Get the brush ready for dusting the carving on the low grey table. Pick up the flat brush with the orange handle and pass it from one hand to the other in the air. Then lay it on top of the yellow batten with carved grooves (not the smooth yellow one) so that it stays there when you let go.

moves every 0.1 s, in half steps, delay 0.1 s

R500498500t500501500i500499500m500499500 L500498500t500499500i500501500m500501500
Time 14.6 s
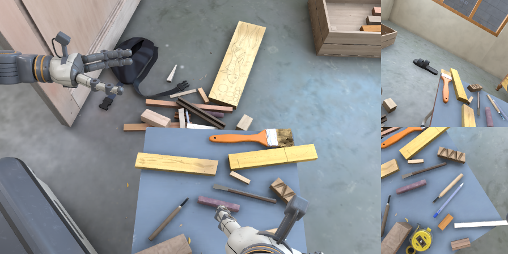C563 R530619268526590535586495449126t500425646i512574647m488574647e490565242 L465642359600507499502459409126t500575645i512426647m488426647e391622344

R498502508501502498500t500509500i500491500m500491500 L500496500502504501500t500491500i500509500m500509500
R500508520500506496500t500512500i500488500m500488500 L502496501506510501500t500488500i500512500m500512500
R499516530501508494500t500511500i500489500m500489500 L505494503510516502500t500489500i500511500m500511500
R500520538501512494500t500508499i500490499m500490499 L505494504514520504500t500492500i500511500m500511500
R501524545502514492500t500506500i500489500m500489500 L506494505518524504500t500493500i500511500m500511500
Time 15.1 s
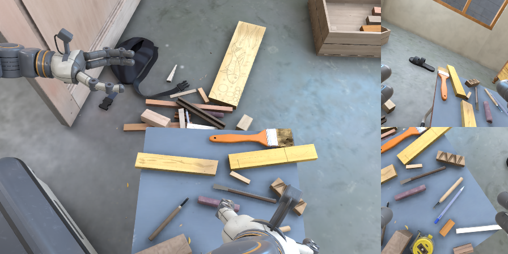C563 R531622273530589534583493445106t500438646i512561647m488561647e488567245 L466641359599509491495464407107t500563646i512439647m488439647e392622347

R502528552501514489500t500506500i500489500m500489500 L509492504520528505500t500494500i500511500m500511500
R502532556501516487500t500506500i500488500m500488500 L509492504522530506500t500494500i500504500m500504500
R502534563501518487500t500507500i500489500m500489500 L509492504522532506500t500494500i500504500m500504500
R501534564501520487500t500508500i500489500m500489500 L509492504522532506500t500493500i500504500m500504500
R502536567501520487500t500508500i500488500m500488500 L511490505521530507500t500499500
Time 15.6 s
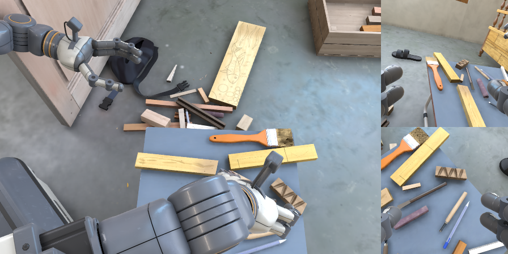C563 R532630288543585529573486433079t500447646i512544647m488544647e483575258 L468640359593517468471481406086t500553646i512450647m488450647e397618360

R502536567501518487500t500509500i500488500m500488500 L509490504519530507500t500487499i500514499m500514499
R502536567502518486500t500509500i500489500m500489500 L509492504520532505500t500498500i500501500m500501500
R502536567502520486500t500509500i500495500m500495500 L509492504522532506500t500495500i500503500m500503500
R502538567501520487500t500511500i500496500m500496500 L512490503522530506500t500503500i500494500m500494500
R502538567501520487500t500512500 L512490503522530506500
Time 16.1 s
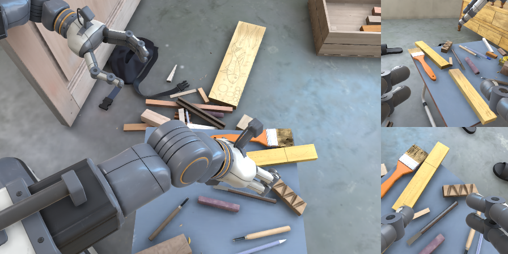C563 R533640305557579521558479421052t500461646i512530647m488530647e479586276 L470639360580530448447496415072t500546646i512457647m488457647e406612372

R502536567501520487500t500504499i500494499m500494499 L512490503520532505500
R502536567501520487500t500514496i500487497m500487497 L510490502520532505500
R504536566502520486500t500502500i500501500m500501500 L510490502522530506500
R503536563501518487500i500504501m500504501 L513490501522530506500
R503534561501518487500 L513490501521530507500
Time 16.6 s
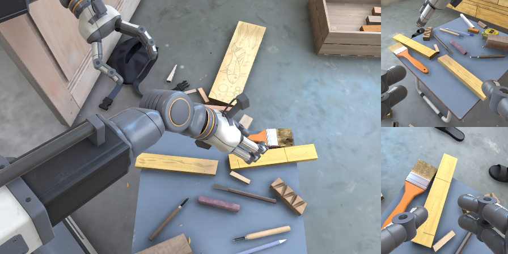C563 R535651323569571510540474412033t500473645i512523646m488523646e476598297 L472637361562545435425508434078t500548646i512453647m488453647e418604381

R501530554501516489500 L512490503521532507500
R501526549501514489500 L510490502522532506500
R502522543502512492500 L511490501520528505500
R502518538502510492500 L512492499518526504500
R501512522500508496500 L509492500515524505500
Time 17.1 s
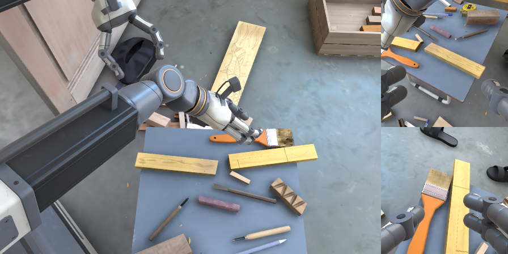C563 R536658336576565501526471408040t500471646i512527647m488527647e475610315 L475636361541560431410513459078t500548646i512453647m488453647e432595385

R499504511 L506492501514520504500
L504494500508512502500
L500496500
hold
hold
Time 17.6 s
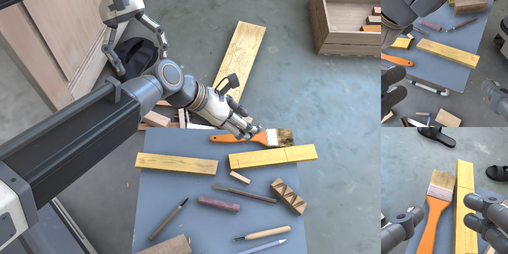C563 R536660338577564499523471407040t500471646i512527647m488527647e475612320 L476635361531566431405514471078t500548646i512453647m488453647e440591386

hold
hold
L500496500502500501500
R499494497 L499496497
hold
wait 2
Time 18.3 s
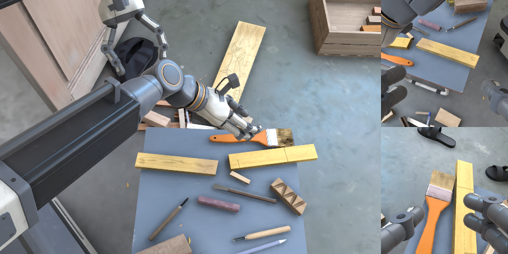C563 R536659338577564499523471407040t500471646i512527647m488527647e475612320 L476635361531566432405514471078t500548646i512453647m488453647e440590385

R505524503t500505500i500494500m500494500
R514552504500498500500
R516568503t500505500
R513566501t500504499i500497499m500497499
R508556502502498501500t500510497i500493498m500493498 L500496500
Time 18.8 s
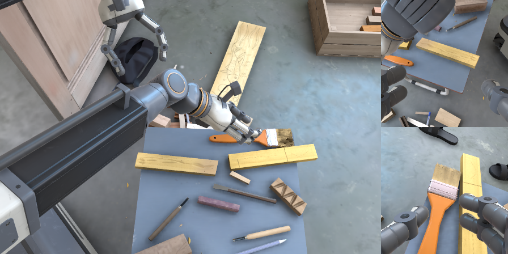C563 R538667339577564500524471408031t500475646i512523647m488523647e477620320 L476635361531566432405514471078t500548646i512453647m488453647e440590385

R506546501t500501500i500499500m500499500
R503532499i500501501m500501501
R502522501i500503501m500503501
R500508500
Rt500497501
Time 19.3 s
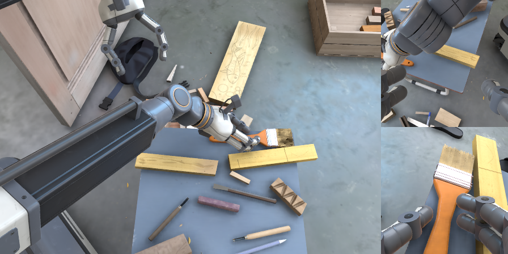C563 R540680339577564501525472407023t500480644i512521647m488521647e479630321 L476635361531566432405514471078t500548646i512453647m488453647e440590385

Rt500496502
R502504496498500499500t500495502
Rt500494502
hold
Rt500500502i500495500m500495500
Rt500502501
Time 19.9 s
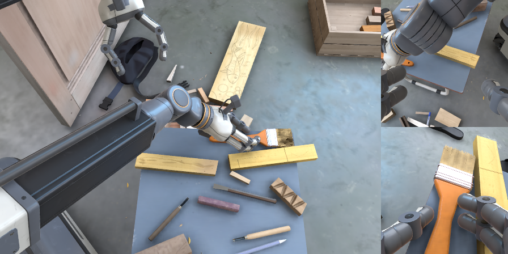C563 R540680339577564501525472408024t500480644i512521647m488521647e479630321 L476635361531566432405514471078t500548646i512453647m488453647e440590385

Rt500503501i500495500m500495500
Rt500504501i500494500m500494500
R500504496t500503501i500495500m500495500
Rt500504501i500494500m500494500
Rt500499500i500494499m500499499
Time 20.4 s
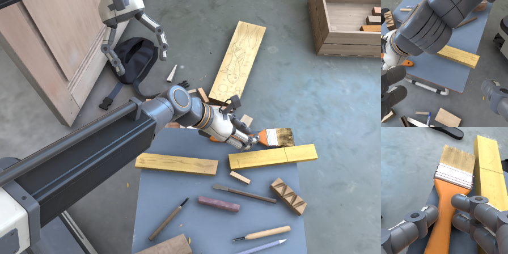C563 R540680339577564501525472408012t500485645i512515647m488515647e479630321 L476635361531566432405514471078t500548646i512453647m488453647e440590385

Ri500494500
Ri500495500
Ri500495500
Rt500511496i500492496m500490497
Rt500523489i500484491m500480492
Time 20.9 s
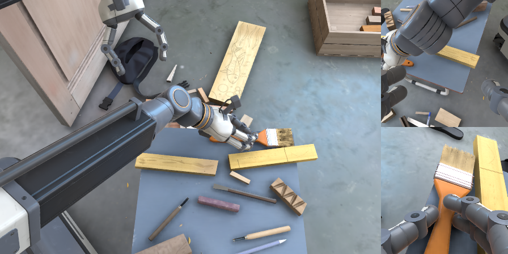C563 R540680339577564501525471408008t500486645i512506647m488515647e479630321 L476635361531566432405514471078t500548646i512453647m488453647e440590385

Rt500531481i500479486m500473486
Rt500528483i500485490m500472486
R499498497i500487492m500470485
R501484498
R501462498
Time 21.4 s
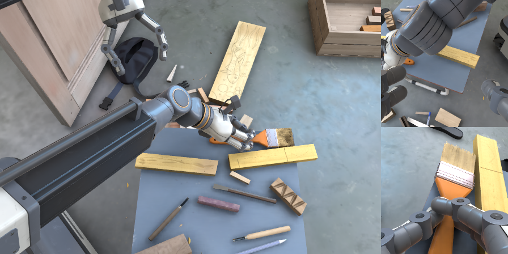C563 R540680339577564501525471408000t500491643i512495640m488515647e479630321 L476635361531566432405514471078t500548646i512453647m488453647e440590385

R497438496499498502500t500521488i500492495m500473487
R493426490498492504500t500515492i500496498m500477490
R484442477495482506500t500509496i500501501m500482493
R477466465490474511500
R472488460488468512500t500511495i500498499m500481492
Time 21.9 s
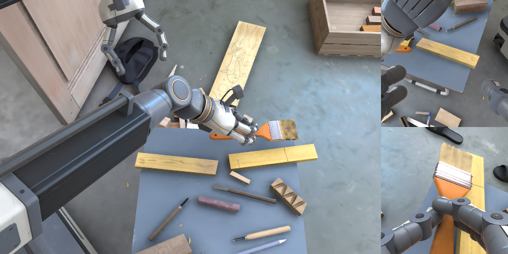C563 R539668338576565503529470409000t500491643i512496641m488516647e478618316 L476635361531566432405514471078t500548646i512453647m488453647e440590385

R471500462490466513500t500515493i500495498m500479491
R470504464491466514500t500514493i500496498
R471502469493466514500t500512495i500498499m500481492
R469502472494466513500t500510496i500500499m500483493
R470500475495464511500t500512495i500498499m500481492
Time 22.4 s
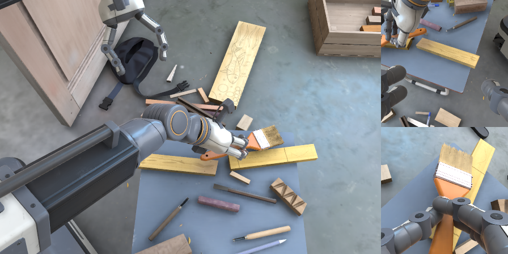C563 R530667328563575519560468427000t500490644i512497642m488515647e476612299 L476635361531566432405514471078t500548646i512453647m488453647e440590385

R469498477497464512500t500510495i500499499m500483493
R469498477499464513500t500512494i500497499m500481492
R470496479499464511500
R471496482501464512500t500516492i500495497m500478490
R470494484502462510500t500510496i500499500m500482493
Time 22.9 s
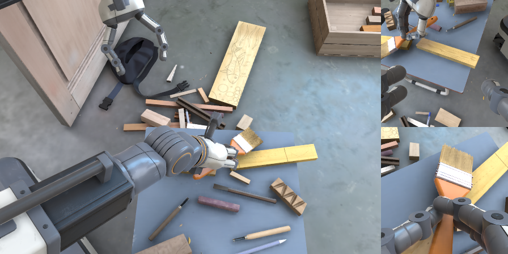C563 R522668322546582535583474451000t500490644i512497642m488515647e476608286 L476635361531566432405514471078t500548646i512453647m488453647e440590385

R471492486504462511500t500512495i500498499m500481492
R471492486505462509500t500511495
R472490489507464508500t500513494
R471490491508464506500t500511495i500499499m500482493
R473488492508462506500
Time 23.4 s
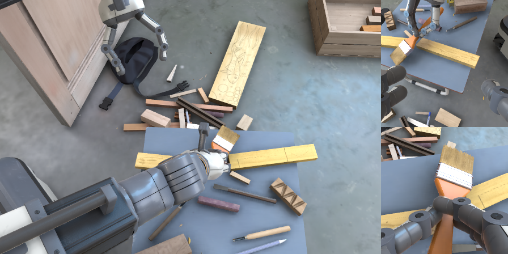C563 R514667319525583550596483480000t500490644i512497642m488515647e479607276 L476635361531566432405514471078t500548646i512453647m488453647e440590385

R474486490508462506500
R475484493511464505500
R474484494512464503500
R476484495513464501500
R477480493515464500500
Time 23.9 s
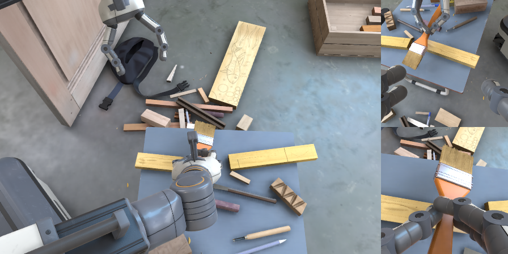C563 R506664318503579561599487511000t500490644i512497642m488515647e484606269 L476635361531566432405514471078t500548646i512453647m488453647e440590385

R478478494516466499500 L500498496
R478478494516466499500 L507502481
R480476495516466499500 L513508462502500501500
R480476495517466497500 L523514442504500502500
R480476495518468495500 L526518430504500502500
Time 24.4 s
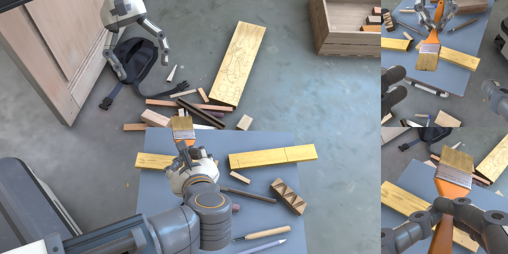C563 R500659316483570570590482539000t500490644i512497642m488515647e489607264 L478636357531567432405514471078t500548646i512453647m488453647e441591382

R482476496516472494500 L528520425504500502500
R486478498515476496500 L527518429504500500500
R488482497512480497500 L522516439504500500500
R493486497508486497500 L516510457504500502500
R495490497505492498500 L509504476
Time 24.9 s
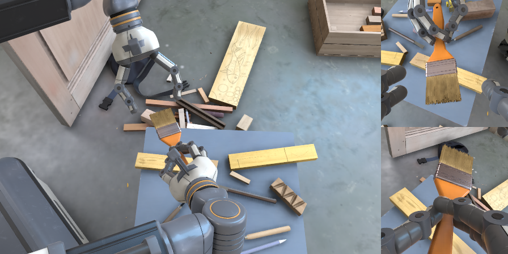C563 R496653316469561573577472557000t500490644i512497642m488515647e493607262 L484641339530570435405514472078t500548646i512453647m488453647e446594365

hold
hold
R500498500
hold
hold
hold
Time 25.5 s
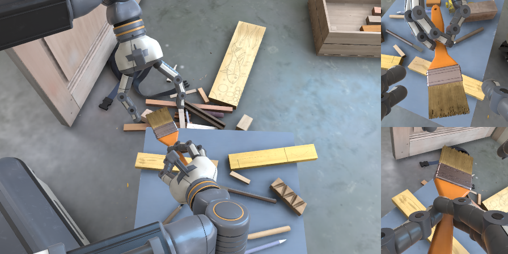C563 R495652316467560573575470559000t500490644i512497642m488515647e494607262 L485642336529570435405513472078t500548646i512453647m488453647e448594362

Rt500510496m500481492 L499496502
hold
hold
hold
L502512486503498504500t500495500i500505500m500505500
L506526474506496507500
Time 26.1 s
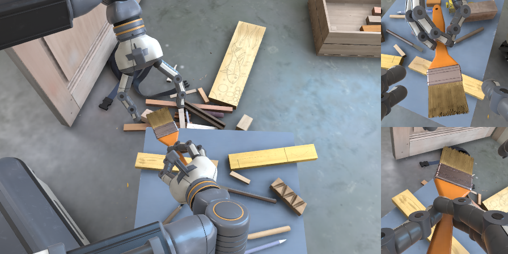C563 R495652316467560573575470559000t500489645i512497642m488515647e494607262 L485642336529570435405513472078t500548646i512453647m488453647e448594362

L508536468506496507500i500505500m500505500
L509538471505498504500t500500499i500501500m500501500
L507532479t500492499i500507500m500507500
L505522489t500498500i500502500m500502500
L501510494t500492500i500507500m500507500
